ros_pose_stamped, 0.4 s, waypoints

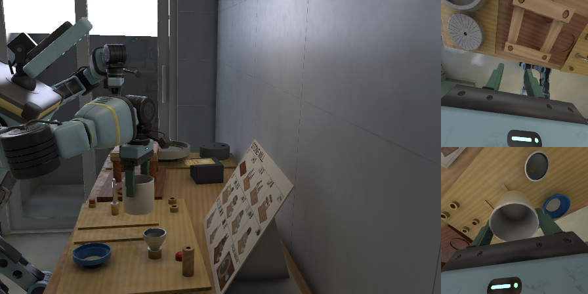R 484 -274 965, -2 -1 -100, -33 -94 2, 83. L 371 316 1080, 0 1 -100, -2 -100 -1, 44. Base. Camera 561 -1394 1358, 12 96 -24, 99 -12 3
right_pose: {position: {x: 0.4843, y: -0.2741, z: 0.9649}, orientation: {x: 0.986, y: -0.168, z: -0.007, w: 0.007}}
right_gripper: {position: 0.0832}
left_pose: {position: {x: 0.3714, y: 0.3158, z: 1.0804}, orientation: {x: -1.000, y: 0.008, z: 0.000, w: 0.007}}
left_gripper: {position: 0.0441}
base: {forward: 0.0000, left: 0.0000, turn_left: 0.000}

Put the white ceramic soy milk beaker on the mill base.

right_pose: {position: {x: 0.4661, y: -0.1219, z: 0.9683}, orientation: {x: 0.995, y: -0.097, z: -0.009, w: 0.005}}
right_gripper: {position: 0.0732}
left_pose: {position: {x: 0.3713, y: 0.3162, z: 1.0802}, orientation: {x: -1.000, y: 0.008, z: 0.000, w: 0.007}}
left_gripper: {position: 0.0451}
base: {forward: 0.0000, left: -0.0002, turn_left: 0.000}
